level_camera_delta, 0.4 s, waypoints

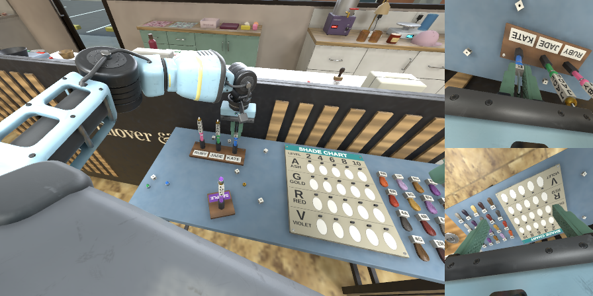R 383 206 115, 1 100 0, -92 0 38, 110. L 52 416 459, 0 100 0, -99 0 16, 14. Base. Head 22 47. Camera 1386, 0 73 68, 100 0 0

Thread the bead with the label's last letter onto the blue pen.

R500500500 L500502500500501500517 B500500500
